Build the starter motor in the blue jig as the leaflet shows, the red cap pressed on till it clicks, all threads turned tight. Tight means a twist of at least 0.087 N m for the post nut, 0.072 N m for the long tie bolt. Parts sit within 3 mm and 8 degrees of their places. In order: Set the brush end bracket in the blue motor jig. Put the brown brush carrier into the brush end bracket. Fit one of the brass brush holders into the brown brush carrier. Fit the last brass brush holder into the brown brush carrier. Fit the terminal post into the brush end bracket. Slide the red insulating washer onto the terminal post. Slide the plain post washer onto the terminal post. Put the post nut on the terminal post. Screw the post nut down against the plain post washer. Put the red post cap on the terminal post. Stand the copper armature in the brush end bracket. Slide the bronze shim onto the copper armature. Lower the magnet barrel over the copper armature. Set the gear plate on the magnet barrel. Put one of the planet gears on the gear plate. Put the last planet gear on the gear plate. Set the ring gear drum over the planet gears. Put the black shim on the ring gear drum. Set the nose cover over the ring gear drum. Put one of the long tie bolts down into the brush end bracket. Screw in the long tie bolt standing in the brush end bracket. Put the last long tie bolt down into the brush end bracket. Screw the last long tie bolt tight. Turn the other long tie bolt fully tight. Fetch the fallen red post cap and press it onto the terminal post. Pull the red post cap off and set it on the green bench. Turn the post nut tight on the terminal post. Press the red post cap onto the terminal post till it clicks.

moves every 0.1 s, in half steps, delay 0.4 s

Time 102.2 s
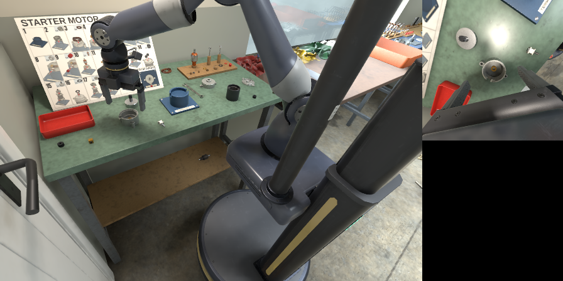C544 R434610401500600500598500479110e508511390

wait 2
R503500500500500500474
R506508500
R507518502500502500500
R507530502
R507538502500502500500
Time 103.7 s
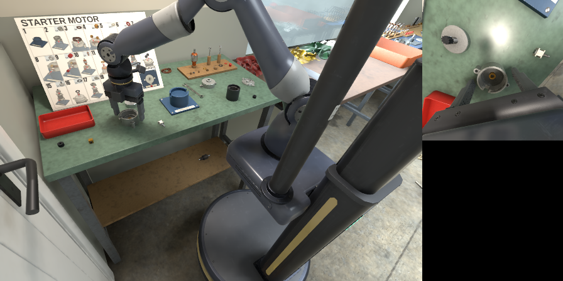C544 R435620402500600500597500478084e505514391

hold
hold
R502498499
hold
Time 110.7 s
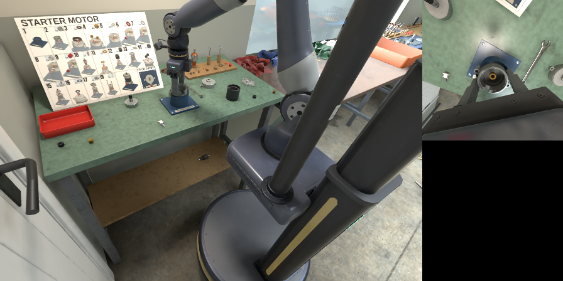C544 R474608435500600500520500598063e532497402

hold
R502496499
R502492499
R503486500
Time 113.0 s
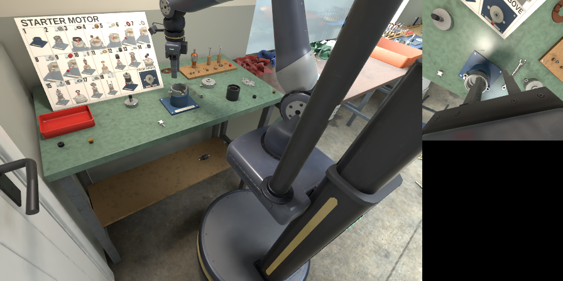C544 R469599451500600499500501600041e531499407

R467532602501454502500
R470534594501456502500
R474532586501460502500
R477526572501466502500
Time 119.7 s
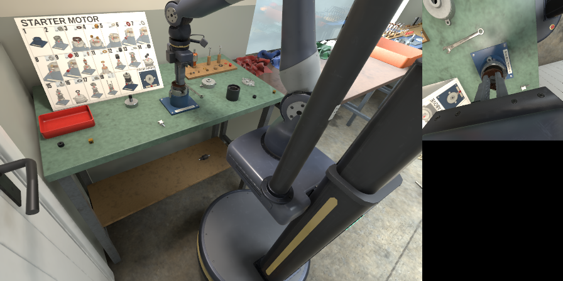C544 R475601435499600499556500417015e537495401

hold
hold
hold
hold
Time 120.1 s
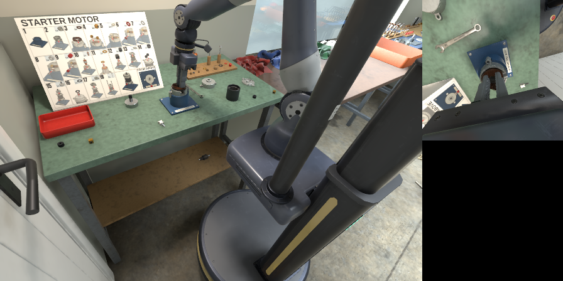C544 R476604435490599493556499417015e538495402

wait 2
R503504500498502501500
R503508500
R504506502498502501500
R504502502
R504502502502500499500
R503502500503500497500
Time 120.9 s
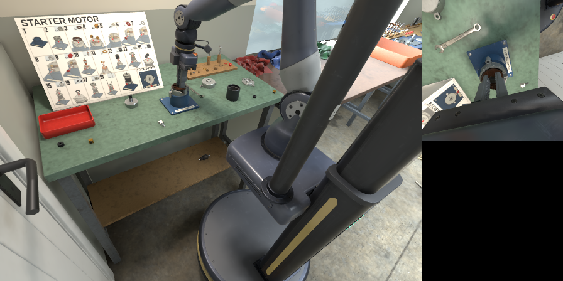C544 R476604435490599492555499416015e538495402

R503502500506500492500
R503502500508500488500
R503502500505500490500
R501500502503500497500
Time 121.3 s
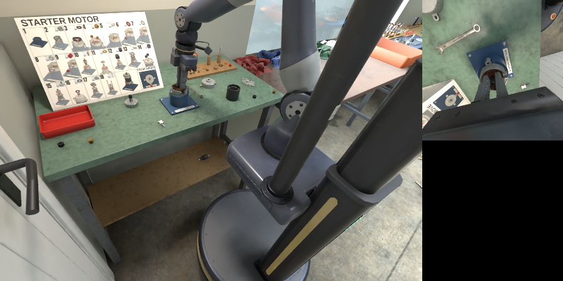C544 R476605436490599493555499416015e538495403

hold
hold
R503504500502500499500
R502510499502500496500
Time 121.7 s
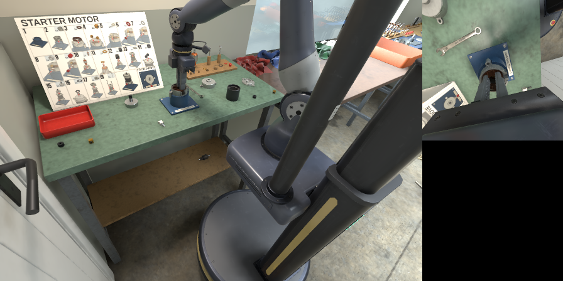C544 R476606436497600497554499416015e536496402

R502514499502500496500
R502516499502500496500
R503512500
R501506502
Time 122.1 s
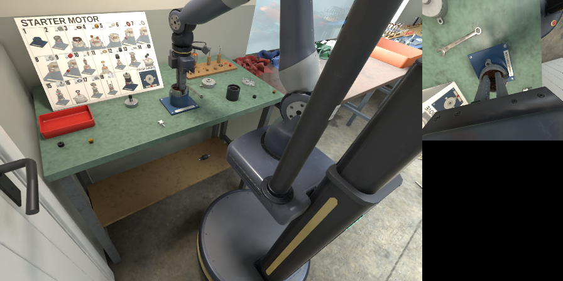C544 R476607436497600498555500416015e535496402

hold
hold
hold
R503500500500500500510
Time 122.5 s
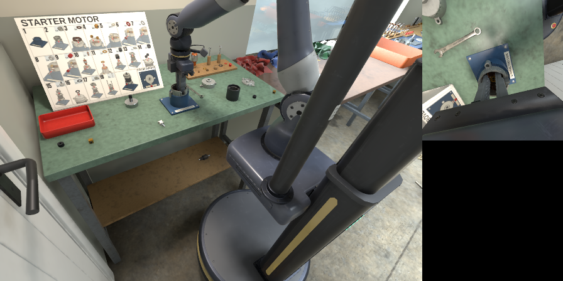C544 R476609435500600499555499416015e533497403

R503500500500500500503
hold
R502494499
R502484499
R500466500
R503454500
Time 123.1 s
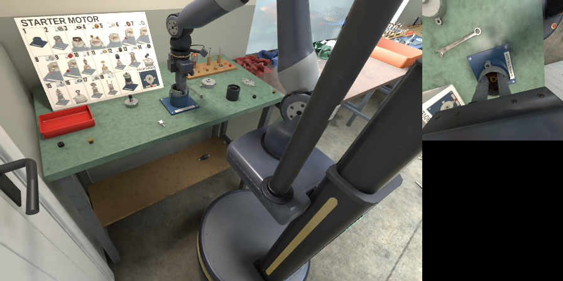C544 R476609436500600499555499416021e533497403

R503456500
R503468500
R503482500
hold
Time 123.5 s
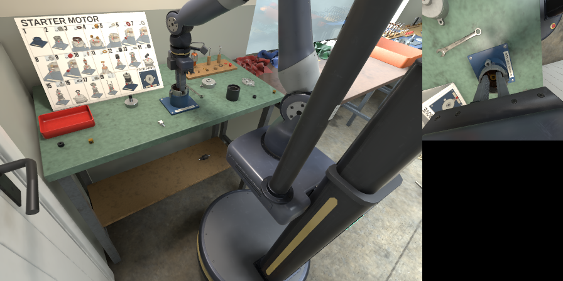C544 R476606435500600499555499416018e534496402

hold
hold
hold
R490502488500500500506
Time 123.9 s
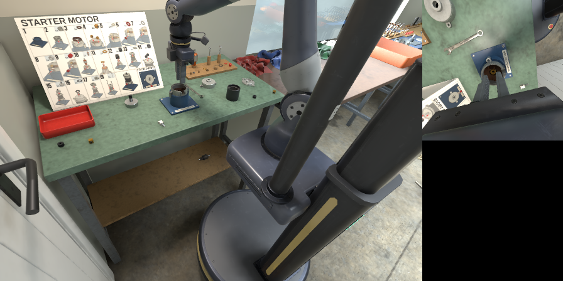C544 R476599435500600499555499416018e538494400

R474506472
R453510451
R436512434
R422514422
R418514417
R418514417498504501500
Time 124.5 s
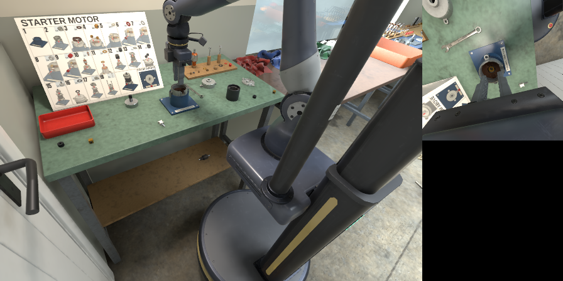C544 R473600433500600499555499416024e536495399

R418516417
R420516419500506503500
R417516416501508502500
R418514417500508500500
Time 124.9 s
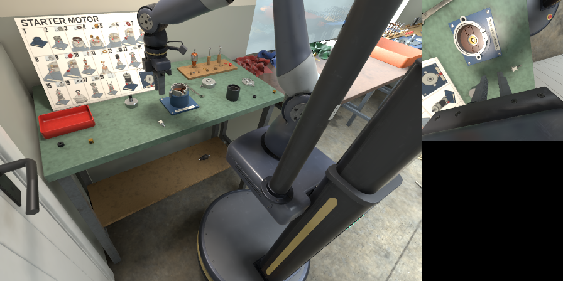C544 R457603417501600499555499416024e526499395

R417514416498508501500
R420514419498510501500
R421516420498512501500
R429520427498510501500
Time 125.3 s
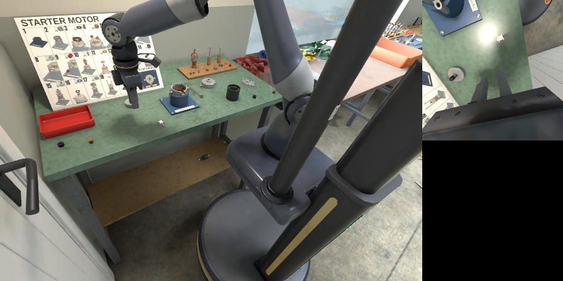C544 R439606398500600500551500414024e513507389

R445518442501508502500
R466516463501506502500
R486512483
R496506495
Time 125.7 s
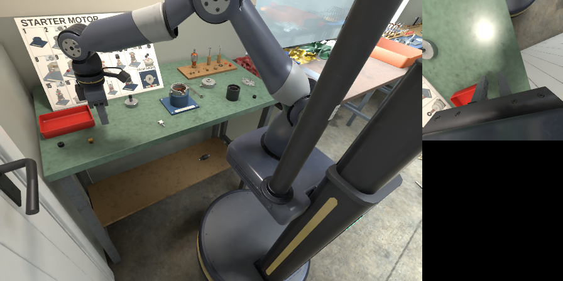C544 R421610380501600499544499410024e499520381

R500500500498500501500
hold
hold
hold
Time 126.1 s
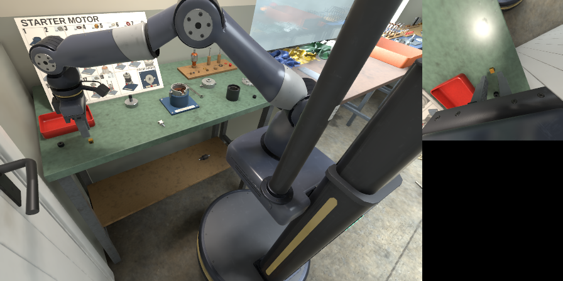C544 R412614371500600500540500408024e493529376

R503498500500488500500
R503498500500470500500
R503498500500446500500
R504498502500426500500
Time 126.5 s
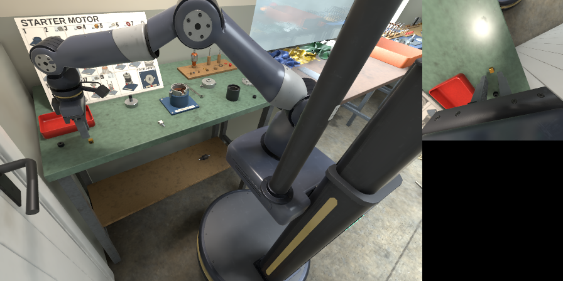C544 R412614371500600499540499408024e493530376

R504498502500416500500
R504498502498408501500
R504498502498404501500
R504498502500404500500
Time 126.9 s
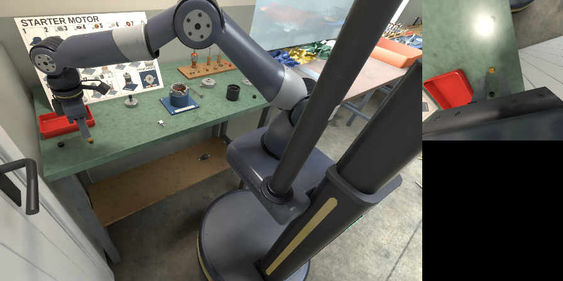C544 R412614371500600499560499420024e493530376

R504498502500410500500
R506500500500418500500
R504498502500438500500
R503498500500460500500
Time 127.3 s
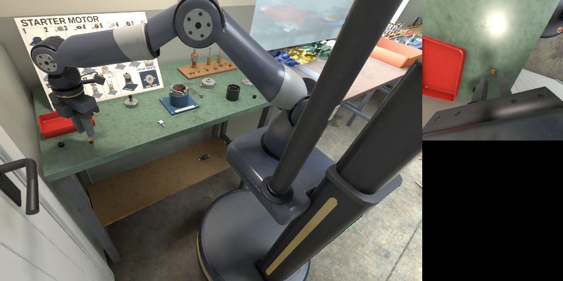C544 R412614371500600499597499475024e493529377

R503498500498480501500
hold
hold
hold
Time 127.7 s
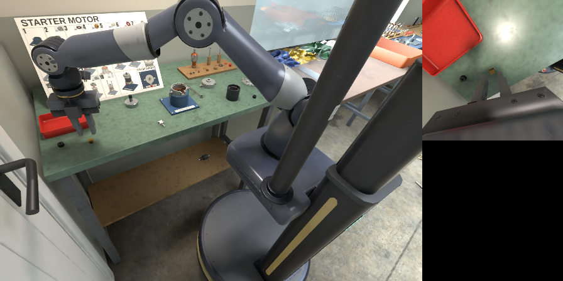C544 R413614371501600499595499533024e493529377

hold
R503508497500504500500
R505520493502508499500
R505532490502510499500
R505534490501510502500
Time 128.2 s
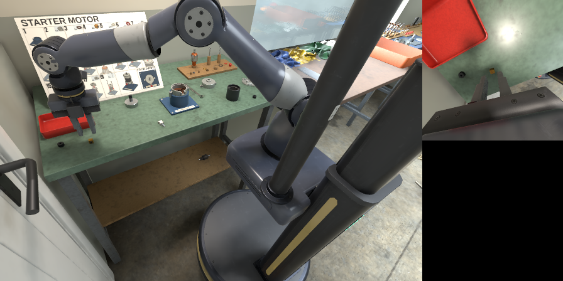C544 R413614371501600499591500541024e493529377

R503528495
R503516497500504500500
hold
hold
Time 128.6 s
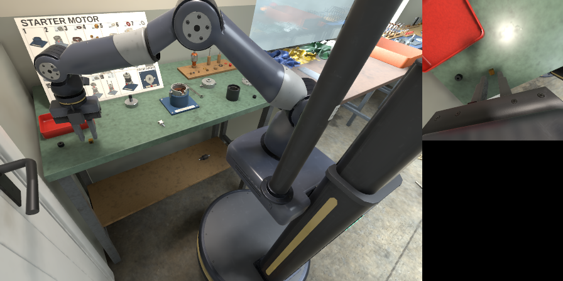C544 R413620370501600499593499536024e492530376

R503498500498500501483
hold
R501498502
hold
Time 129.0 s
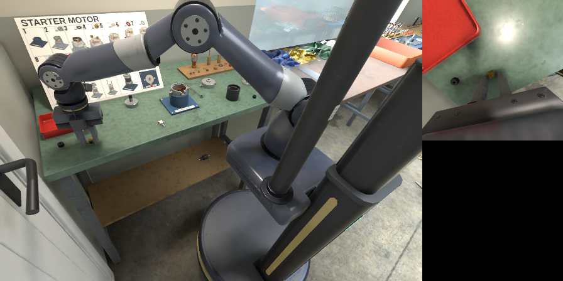C544 R414623369501600499594499533024e491532375

hold
hold
R503490500
R504482502500500500504
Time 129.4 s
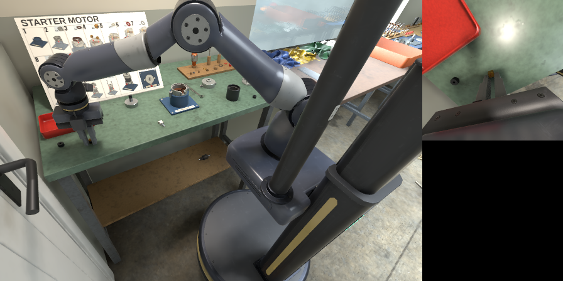C544 R414623369501600499594500533011e492531376

R515472514500506500500
R530464529500514500500
R551460551500526500500
R567464569502536499500
R578464581502542499500
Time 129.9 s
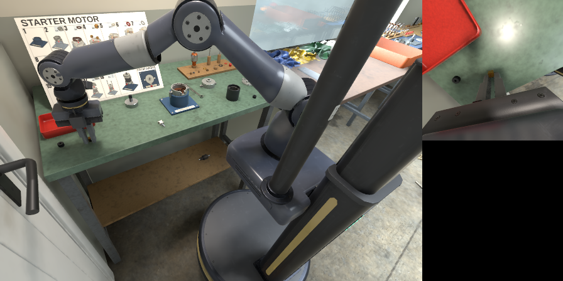C544 R414621370501600499595500533011e492530376

R580466581500542500500
R583466584500546500500
R582466583502546499500
R583466584502548499500
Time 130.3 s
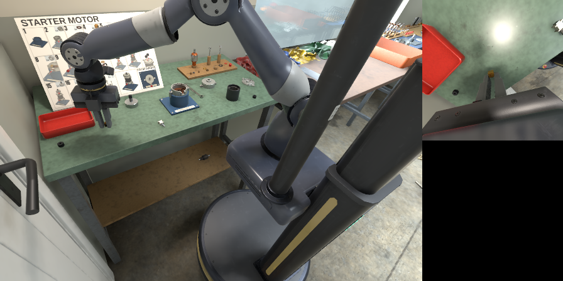C544 R426613382500600499599500511011e500519381

R582466583500548500500
R582468583499550498500
R583472584500552497500
R583480584502552499500
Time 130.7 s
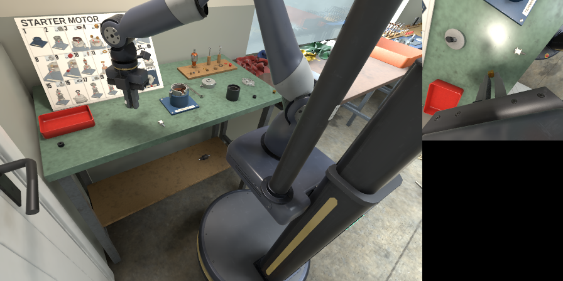C544 R443605401500600499597500476011e514506389

R583488584502552499500
R572500575502548499500
R562508563502540499500
R541510541500526500500
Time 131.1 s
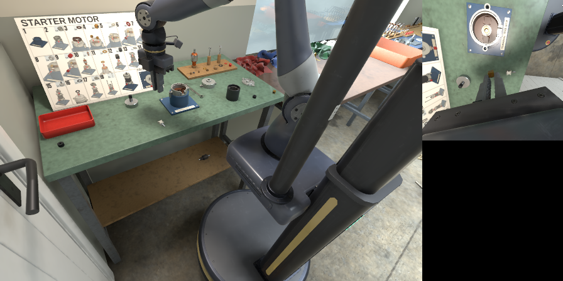C544 R461599419500600499581499441011e528498395

R520508520500512500500
R508506506
hold
hold
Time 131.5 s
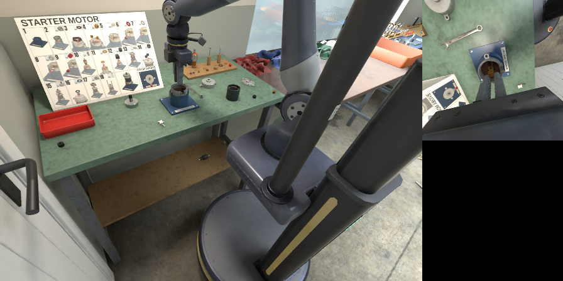C544 R475600434500600499557499418011e536495399

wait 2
R500504500502500509500
R500508500503500516500
R502512499505500525500
R503514497506498532500
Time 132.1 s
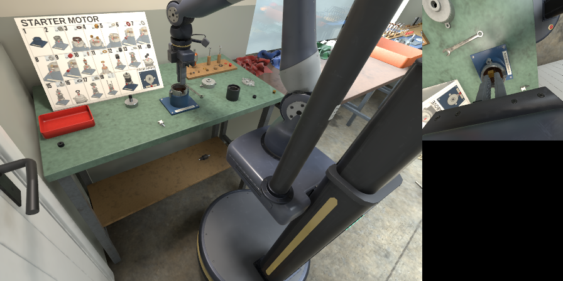C544 R477601436500600499555499416011e537495401

R504512499506498529500
R503508500504500520500
R500504500503500510500
hold
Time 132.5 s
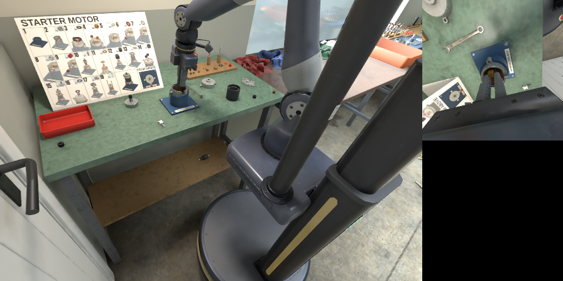C544 R476603436486599502555509417011e540493399

hold
R503500500
hold
hold
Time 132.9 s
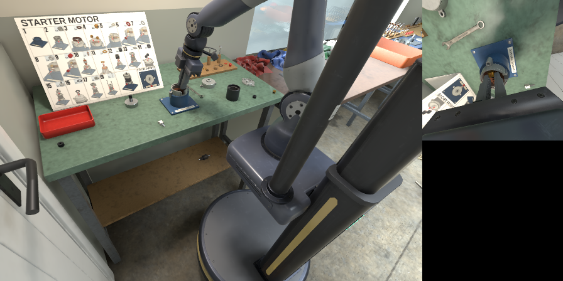C544 R477605436474596505553519417011e544492398

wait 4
R502502499498500501500
R502504499
R503504500
hold
R506500500
hold
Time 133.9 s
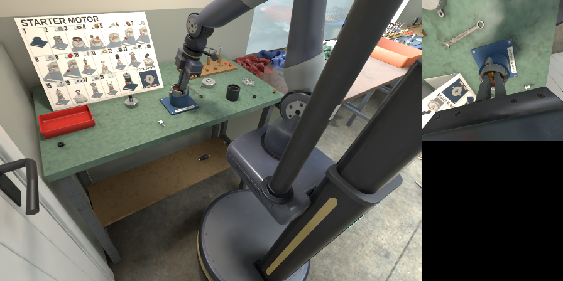C544 R477605435474596504553518417011e544492398

R503500500499500493500
R503502500500500484500
R500504500499502477500
R500504500498502476500
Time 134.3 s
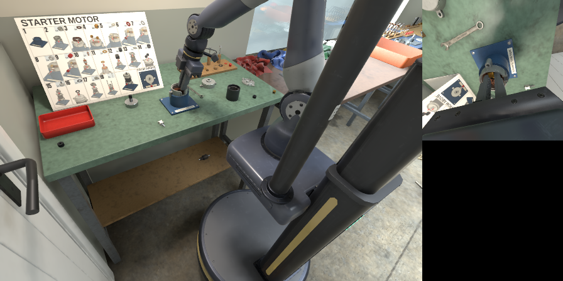C544 R477606436473596504553518417011e544492398

R500504500498502476500
R500502500497502479500
hold
hold
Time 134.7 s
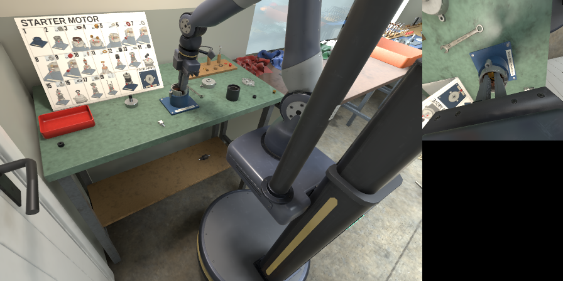C544 R477607436486599504554511417011e541493399

hold
R501500502496498498500
R501502502495498497500
R500504500496498498500
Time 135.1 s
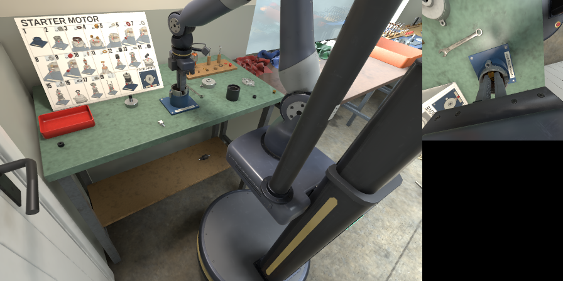C544 R477607436498600502554503416011e535496401

R500504500497498500500
hold
hold
R503500500
R502498499500500500510
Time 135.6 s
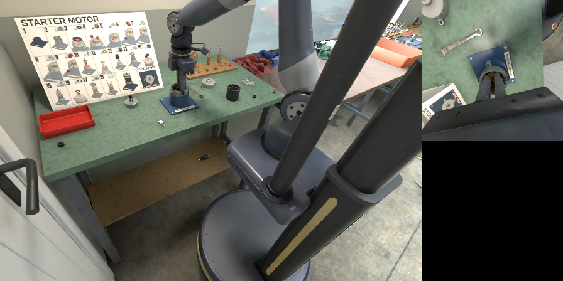C544 R476608436499600499556500417011e534496402

R502498499500500500507
hold
hold
hold
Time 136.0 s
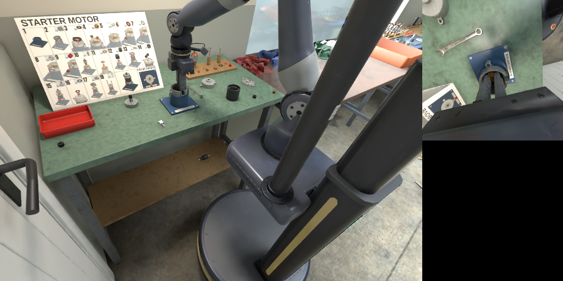C544 R476608436499600499556499417012e534497403

hold
R503490500
R503478500
R504460502
R511448504500498500500
R532454510500494500500
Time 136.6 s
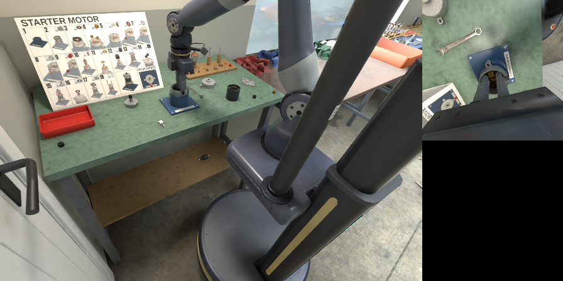C544 R476608435500600499556499417018e534497402

R557472520500492500506
R584492531500488500500
R605508536500486500500
R615516539500486500500
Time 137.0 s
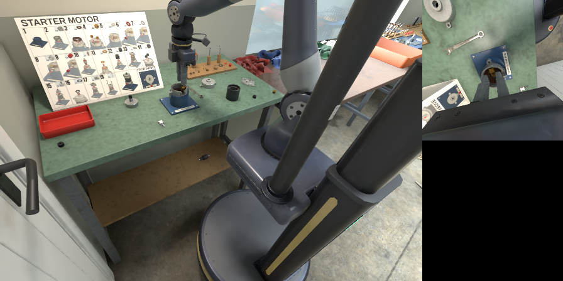C544 R478599436499600499557499418018e538494400

R616518540500488500500
R616518540502490499500
R616516540502490499500
R616516540502492499500
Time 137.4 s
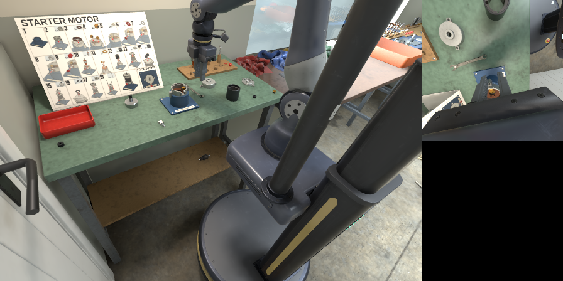C544 R497598443499600498564499423024e548491399

R613518540502494499500
R617520542
R617518542500496500500
R615518541500496500500
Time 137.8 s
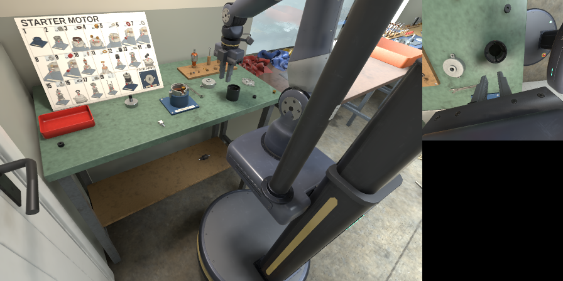C544 R522602452499600499570500429024e557489399

R615518541500496497500
R617518542500494497500
R613518540502492499500
R601520537502494499500
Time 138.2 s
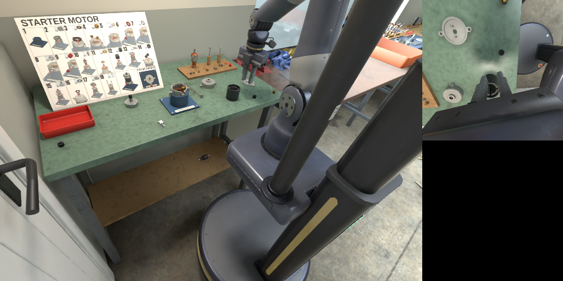C544 R546606461498600499572501431024e564489402

R584522531502494499500
R554520520
R526516509
R510508505
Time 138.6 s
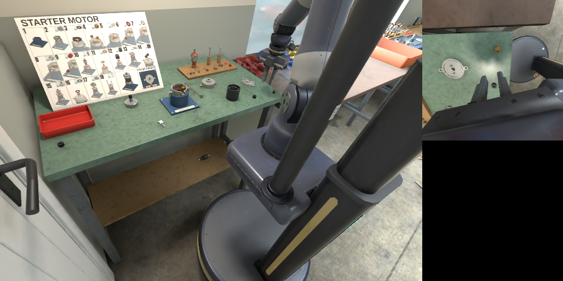C544 R571610469498600499575501434024e570491409

hold
hold
hold
hold
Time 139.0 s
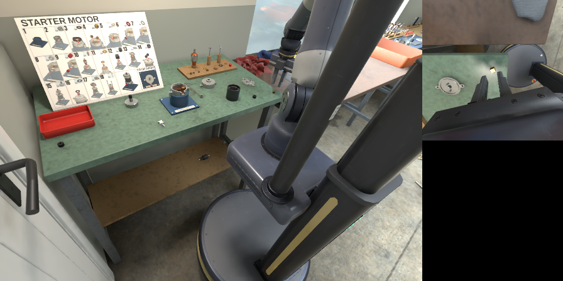C544 R581614473499600499577501436024e575493416

hold
hold
R499500498
hold
hold
R500500500
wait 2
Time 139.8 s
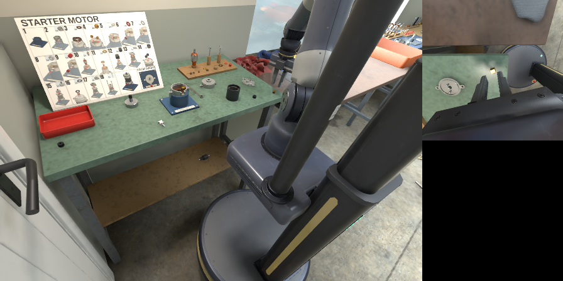C544 R581614473499600499577500436024e575493416

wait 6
R499510496500496500500
R496520493500492500500
R497530490500490500500
R497536490502490499500
R498528494
R500518497500498500500
hold
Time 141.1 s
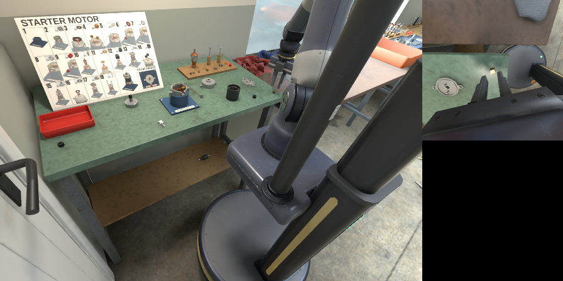C544 R580616472499600499579500438024e575494417

hold
hold
R500500500500500500483
hold
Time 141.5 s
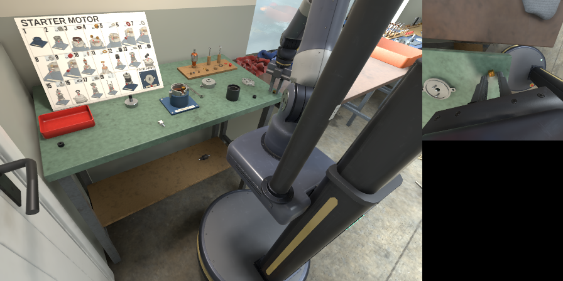C544 R580622471500600500581500442024e575496421

hold
hold
hold
hold
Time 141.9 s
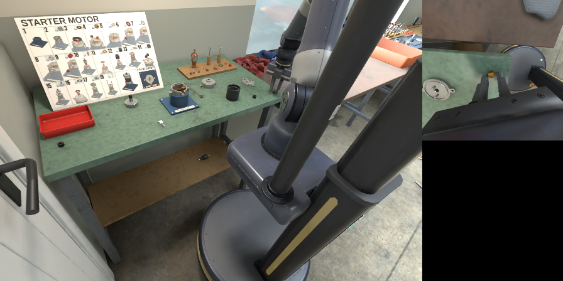C544 R580623471499600500581500442017e575496421

hold
R499498498500500500504
hold
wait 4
R502494499
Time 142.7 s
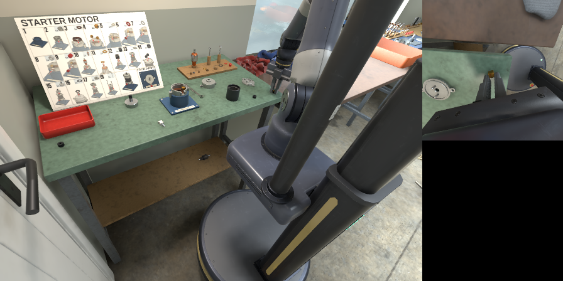C544 R580623471499600499581500442011e575496421

R499484498500498500500
R485472495500488500500
R465464487500474500500
R439460478500454500500
R416460469500434500500
R402460466500424500500
R395460464498418501500
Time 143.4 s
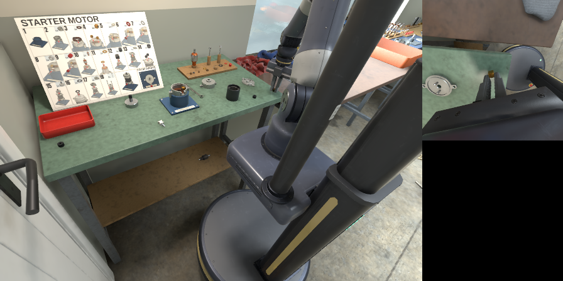C544 R578619471499600500584500445011e574494418

R395462464498414501500
R394462462500414503500
R396464462500416503500
R394464462498414501500
